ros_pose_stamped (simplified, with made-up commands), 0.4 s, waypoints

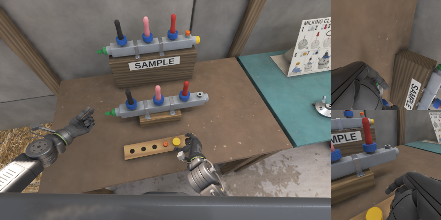R 357 -64 83, 43 55 -72, 79 -61 0, 42, tips 13 2 105, 13 76 105, 5 37 63, -8 34 56, -18 33 50. L 440 300 190, 76 -58 28, -41 -9 91, 20, tips 12 -17 104, 12 -62 105, 6 -37 62, -8 -34 55, -18 -33 50. Base. Head 1 58. Camera 120 2 710, 53 1 -85, 1 -100 0
right_pose: {position: {x: 0.3572, y: -0.0637, z: 0.0828}, orientation: {x: -0.831, y: -0.409, z: -0.338, w: 0.166}}
right_gripper: {position: 0.0420}
right_thumb: {thumb_x: 0.0125, thumb_y: 0.0015, thumb_z: 0.1046}
right_index: {index_x: 0.0127, index_y: 0.0757, index_z: 0.1053}
right_middle: {middle_x: 0.0052, middle_y: 0.0367, middle_z: 0.0626}
right_ring: {ring_x: -0.0085, ring_y: 0.0337, ring_z: 0.0558}
right_little: {little_x: -0.0180, little_y: 0.0332, little_z: 0.0497}
left_pose: {position: {x: 0.4399, y: 0.2999, z: 0.1900}, orientation: {x: 0.573, y: 0.173, z: 0.467, w: 0.651}}
left_gripper: {position: 0.0199}
left_thumb: {thumb_x: 0.0124, thumb_y: -0.0167, thumb_z: 0.1040}
left_index: {index_x: 0.0124, index_y: -0.0616, index_z: 0.1053}
left_middle: {middle_x: 0.0055, middle_y: -0.0367, middle_z: 0.0620}
left_ring: {ring_x: -0.0085, ring_y: -0.0343, ring_z: 0.0552}
left_little: {little_x: -0.0181, little_y: -0.0328, little_z: 0.0500}
base: {forward: 0.0000, left: 0.0000, turn_left: 0.000}
head: {pan: 0.014, tilt: 1.010}

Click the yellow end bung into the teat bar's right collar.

right_pose: {position: {x: 0.3740, y: -0.0469, z: 0.0413}, orientation: {x: -0.831, y: -0.409, z: -0.338, w: 0.166}}
right_gripper: {position: 0.0326}
right_thumb: {thumb_x: 0.0125, thumb_y: 0.0080, thumb_z: 0.1046}
right_index: {index_x: 0.0127, index_y: 0.0662, index_z: 0.1052}
right_middle: {middle_x: 0.0052, middle_y: 0.0367, middle_z: 0.0627}
right_ring: {ring_x: -0.0085, ring_y: 0.0338, ring_z: 0.0559}
right_little: {little_x: -0.0178, little_y: 0.0332, little_z: 0.0495}
left_pose: {position: {x: 0.4404, y: 0.3001, z: 0.1893}, orientation: {x: 0.573, y: 0.173, z: 0.467, w: 0.651}}
left_thumb: {thumb_x: 0.0122, thumb_y: -0.0166, thumb_z: 0.1040}
left_index: {index_x: 0.0123, index_y: -0.0613, index_z: 0.1053}
left_middle: {middle_x: 0.0055, middle_y: -0.0368, middle_z: 0.0622}
left_ring: {ring_x: -0.0085, ring_y: -0.0344, ring_z: 0.0548}
left_little: {little_x: -0.0181, little_y: -0.0329, little_z: 0.0492}
